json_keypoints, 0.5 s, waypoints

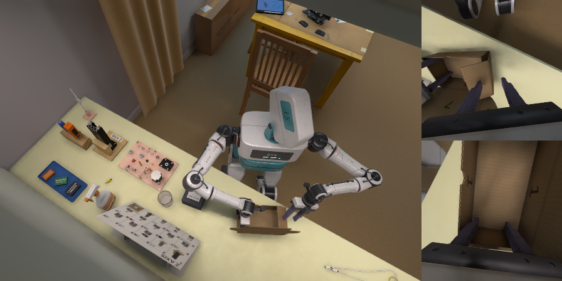R 401 -106 735, 0 0 -100, 100 2 0, 75. L 398 146 823, 33 -28 -90, -6 95 -32, 56. Base. Camera 699 -278 2233, -46 -3 -89, -8 100 1
{"right": {"points": [401.4, -105.8, 854.8, 354.1, -106.8, 734.8, 448.9, -104.8, 734.8]}, "left": {"points": [358.2, 180.0, 931.1, 395.9, 182.2, 811.0, 400.3, 109.9, 835.3]}, "base": [0.0, 0.0, 0.000]}

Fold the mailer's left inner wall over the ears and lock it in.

{"right": {"points": [400.3, -106.5, 843.8, 353.2, -108.0, 723.7, 447.9, -105.7, 724.0]}, "left": {"points": [343.9, 111.7, 902.0, 399.5, 140.6, 793.2, 403.7, 67.4, 800.9]}, "base": [-0.2, 0.1, 0.000]}
